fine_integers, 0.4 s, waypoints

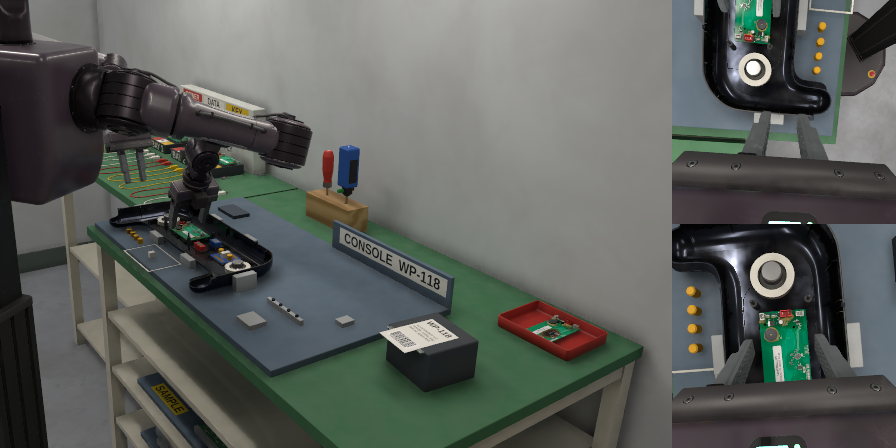R 459 -123 55, 25 34 -91, 81 -58 0, 70. L 509 53 131, -20 -28 -94, -81 59 0, 30. Base. Camera -1024 -943 664, 90 26 -34, 29 -95 4
45948,-12271,5505,-25696,-13150,-5729,6999,50872,5304,13080,12767,-25145,2261,3042,0,0,0

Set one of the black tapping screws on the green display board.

45843,-12342,6748,-25718,-13195,-5789,2999,50862,5284,13077,12768,-25145,2256,3042,-9,-17,3
